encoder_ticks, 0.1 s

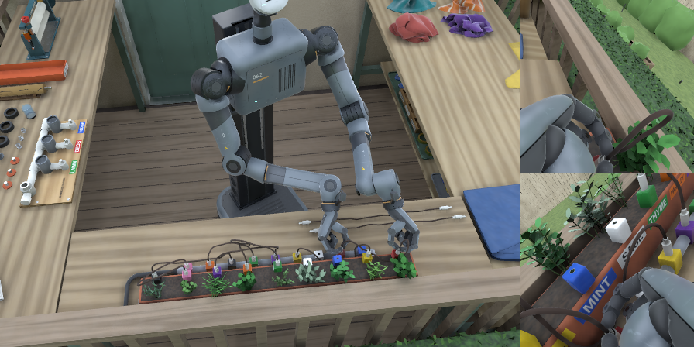R joints 26 4 -44 74 -32 -78 169, 661 -53 58, 83 23 -51, 7 -95 -31, 0, tips 15 35 108, 24 52 108, 6 45 64, -14 43 56. L joints 39 14 -29 69 6 -48 117, 781 67 134, 51 -69 -52, -65 -70 30, 0, tips 15 -35 108, 24 -52 108, 6 -45 63, -14 -43 56. Torso joints 733. Base. Camera 1157 -604 1412, -54 28 -80, 49 87 -3
2342,2095,1550,2885,1684,1161,3968,0,15,35,108,24,52,108,6,45,64,-14,43,56,2491,2203,1715,2839,2113,1500,3376,0,15,-35,108,24,-52,108,6,-45,63,-14,-43,56,733,0,0,2048

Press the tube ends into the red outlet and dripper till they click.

2345,2094,1552,2883,1684,1160,3966,0,18,41,106,24,48,106,6,45,64,-14,43,56,2494,2203,1716,2834,2112,1501,3376,0,18,-41,105,24,-47,106,6,-45,63,-13,-43,56,733,0,0,2048
